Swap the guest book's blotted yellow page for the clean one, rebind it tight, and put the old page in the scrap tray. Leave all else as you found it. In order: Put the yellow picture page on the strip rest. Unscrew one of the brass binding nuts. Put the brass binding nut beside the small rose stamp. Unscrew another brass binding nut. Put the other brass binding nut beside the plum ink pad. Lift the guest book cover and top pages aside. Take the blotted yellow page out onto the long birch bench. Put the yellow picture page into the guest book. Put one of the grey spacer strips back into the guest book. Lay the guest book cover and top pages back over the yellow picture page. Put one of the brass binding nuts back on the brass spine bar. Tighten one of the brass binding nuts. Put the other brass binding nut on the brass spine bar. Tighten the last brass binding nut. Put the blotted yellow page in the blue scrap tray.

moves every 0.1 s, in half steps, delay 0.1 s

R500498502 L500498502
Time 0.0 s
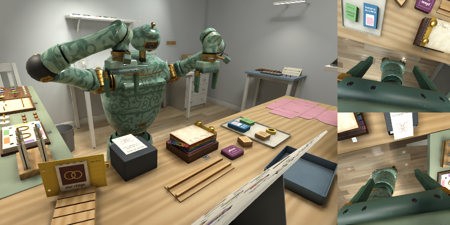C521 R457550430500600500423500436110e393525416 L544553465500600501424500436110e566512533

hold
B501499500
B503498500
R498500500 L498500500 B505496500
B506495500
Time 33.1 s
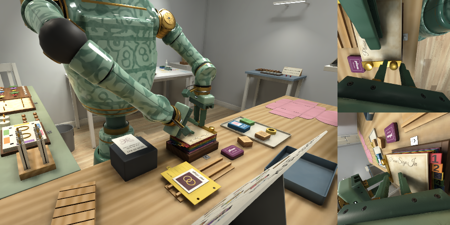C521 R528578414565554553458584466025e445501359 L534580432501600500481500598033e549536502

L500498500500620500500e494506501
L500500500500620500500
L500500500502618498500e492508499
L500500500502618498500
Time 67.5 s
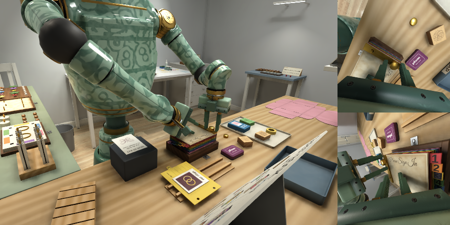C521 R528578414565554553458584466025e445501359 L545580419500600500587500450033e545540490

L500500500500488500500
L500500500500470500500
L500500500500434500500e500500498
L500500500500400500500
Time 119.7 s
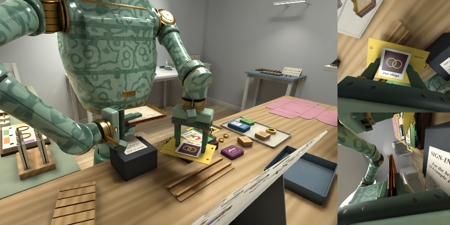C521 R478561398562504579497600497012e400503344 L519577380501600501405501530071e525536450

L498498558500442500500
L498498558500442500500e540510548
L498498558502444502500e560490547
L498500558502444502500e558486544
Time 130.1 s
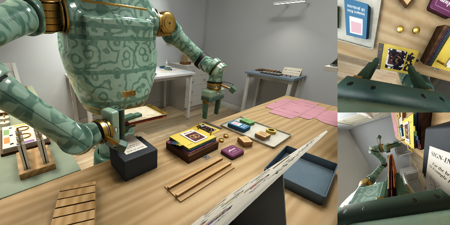C521 R478561398562504579497600497012e400503344 L555585463500600501426501433080e546523536

L528530548
L513514524500498500500
hold
hold
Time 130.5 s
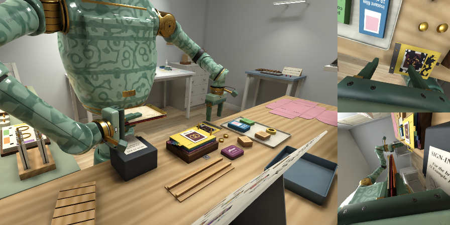C521 R478561398562504578497600497012e400503344 L560590472500600501427501432080e545520541

hold
hold
L498498500
hold
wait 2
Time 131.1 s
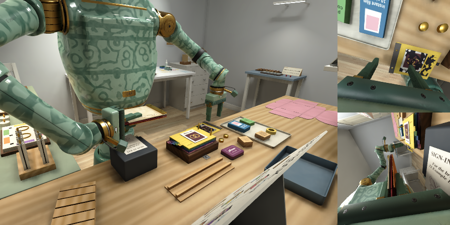C521 R478561398562504579497600497012e400503344 L559590471501600501427501432080e545520540

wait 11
L498502500502500500460
L496518499502500500460
L494534499500500500460
L496536501500498500479
L498530502
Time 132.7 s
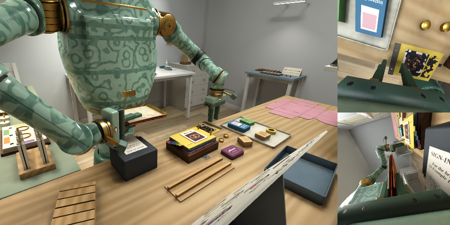C521 R478561398562504579497600497012e400503344 L558595471500600501427501432027e543524539

L500524500
L500516500
L500508500
hold
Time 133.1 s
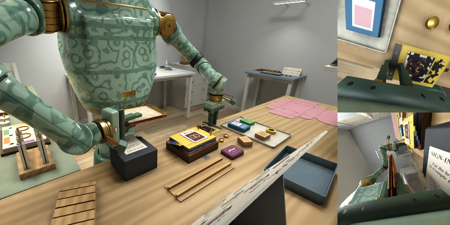C521 R478561398562504579497600497012e400503344 L558600471500600502428501431027e542527538

hold
hold
L500500502500500500473
hold
hold
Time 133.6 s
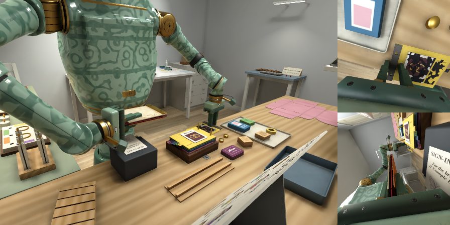C521 R478561398562504579497600497012e400503344 L558600471500600502428501431017e542526538

L500500500
L500494500
L498478498
L495462489500502500500
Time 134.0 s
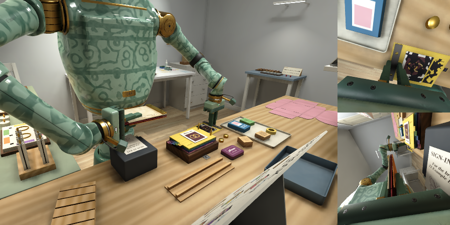C521 R478561398562504579497600497012e400503344 L558598471500600502427501431017e543525539

L490458468
L483458447500502500500e511522461
L477458430500504500500
L475458422500506500500
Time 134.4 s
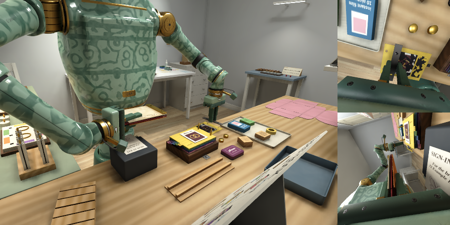C521 R478561398562504579497600497012e400503344 L555589461500600502426502433017e546528531

L475458418
L475458418500504500500
L475458420500506500500
L475462422
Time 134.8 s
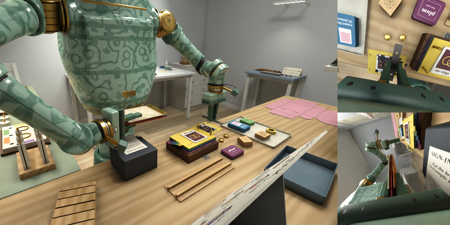C521 R478561398562504579497600497012e400503344 L550580443501600502423502436017e550532513

L477476430498504502500e504512426
L483488445e496512443
L490496472
L497498494500500500500
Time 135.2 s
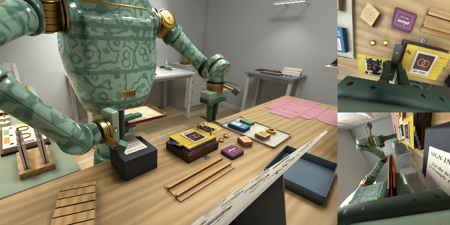C521 R478561398562504579497600497012e400503344 L546576431500600502422501437017e551534501

hold
hold
hold
hold
L500500502
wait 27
L486500488
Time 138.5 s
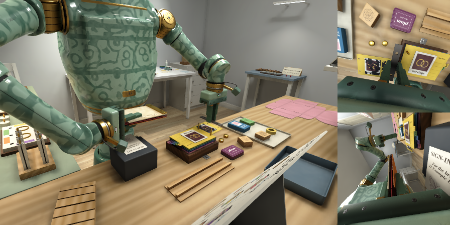C521 R478561398562504579497600497012e400503344 L546577431500600502422501437017e551534501

L471500476498500500500
L467502473
L472504480498500502500
L485510490498500502500
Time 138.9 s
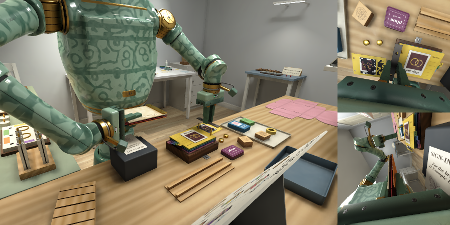C521 R478561398562504579497600497012e400503344 L541577426500600501422501437017e550536496

L494514497
L498516500
L500514500e488514502
L500512500
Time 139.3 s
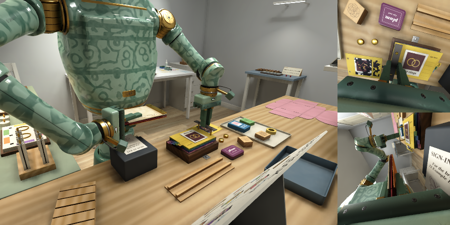C521 R478561398562504579497600497012e400503344 L539580425499600500422500437017e547538496

L500510500
L500506500
hold
hold
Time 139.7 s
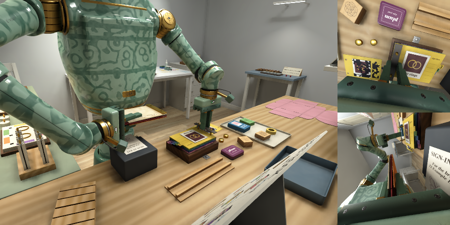C521 R478561398562504579497600497012e400503344 L539582425499600500422500437017e546539496

hold
L500510502
L500520502
L500520502
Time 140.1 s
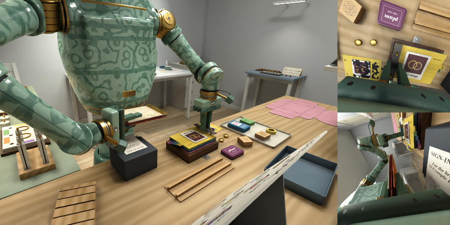C521 R478561398562504579497600497012e400503344 L539584426499600500422500437017e545540497

L500516500
hold
hold
hold
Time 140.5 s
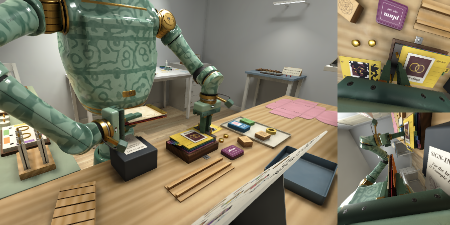C521 R478561398562504579497600497012e400503344 L540587425499600500422500437017e544541497

hold
L500500500500500500510
hold
hold
R506498501 L498488502
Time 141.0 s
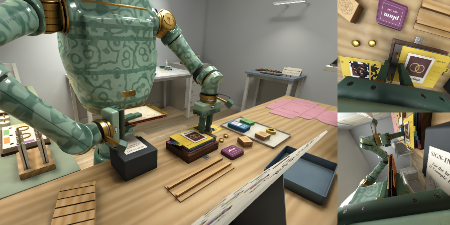C521 R478561398562504579497600497012e400503344 L540587425499600500422500437027e544541497

R516498502 L498468502
R522500505 L505454505
R522500505 L513450510e524474503
R522498505 L527450522e526470516
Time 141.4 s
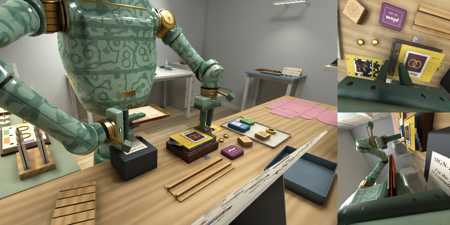C521 R482561399562504579497600497012e403504344 L541578426499600500422500437027e549537497

R522498503 L545454539502498498500e532464535
R522498503 L552462546
R522498505 L549470541
R522500505 L533480527
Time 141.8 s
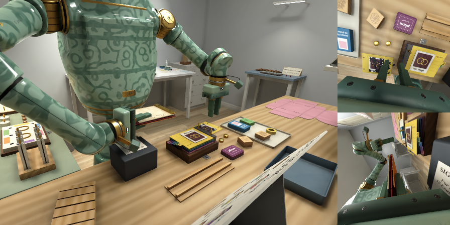C521 R487561399562504579497600497012e407505345 L551570435500600501423501437027e555529505

R522500503 L514490512
R522498503
R522498503
R522498503
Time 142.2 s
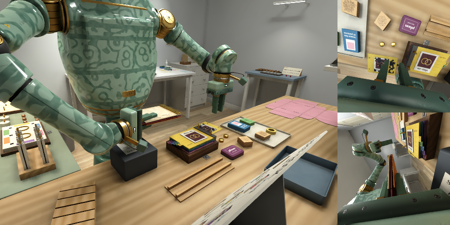C521 R492561400562504579497600497012e411506346 L553568436500600501423501437027e555528507

R522500503
R522500503
R522498505
R522498503
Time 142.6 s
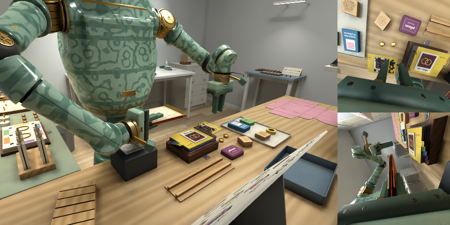C521 R497562401562504579497600497012e415507347 L553568436500600501423501437027e555528507

R522498505
R522500505
R522500503
R522498503
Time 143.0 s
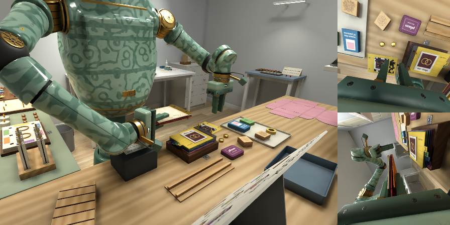C521 R502562401562504579497600497012e419508348 L553568436500600501423501437027e555528507

R522498503
R522498505
R522500503
R522500503
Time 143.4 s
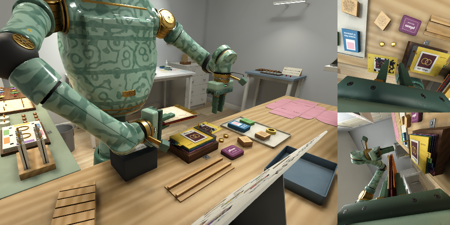C521 R507562402562504579497600497012e423509350 L553568436500600501423501437027e555528507

R522500503
R522502505
R522504503
R520506503
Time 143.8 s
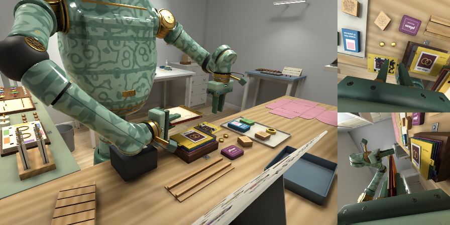C521 R512563402562504579497600497012e427510352 L553568436500600501423501437027e555528507

R520506505
R520508505
R520510503
R518510502
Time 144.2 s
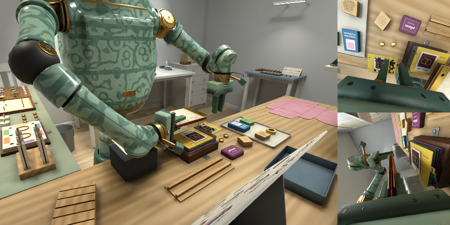C521 R516565403562504579497600497012e431513355 L553568436500600501423501437027e555528507

R516512502
R516512504
R518512502
R518512502
